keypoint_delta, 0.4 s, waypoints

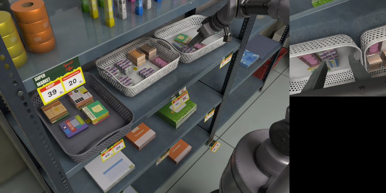R 234 596 946, -36 83 43, -77 0 -64, 52. Camera 703, 1 71 71, 100 -1 0

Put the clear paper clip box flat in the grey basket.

R458541577498485518493486524
